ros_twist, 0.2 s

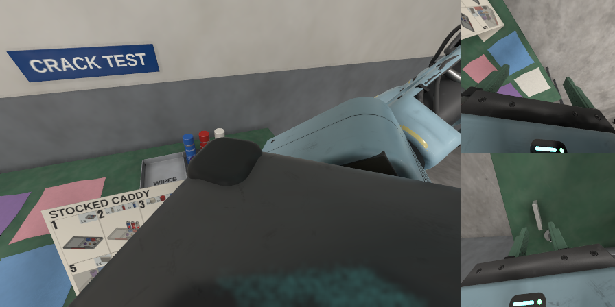R -53 -576 122, 0 -1 -100, 59 81 0, 40. L 525 273 464, 0 0 -100, 0 100 0, 110. Base. Head -63 41. Camera 57 -75 646, 34 -67 -66, -89 -45 0

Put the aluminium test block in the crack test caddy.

right_twist: {linear: {x: 0.000, y: 0.000, z: 0.000}, angular: {x: 0.00, y: 0.00, z: 0.00}}
right_gripper: {position: 0.040}
left_twist: {linear: {x: 0.000, y: 0.000, z: 0.000}, angular: {x: 0.00, y: 0.00, z: 0.00}}
left_gripper: {position: 0.110}
cmd_vel: {linear: {x: 0.000, y: 0.000}, angular: {z: 0.00}}
head: {pan: 0.00, tilt: 0.00}
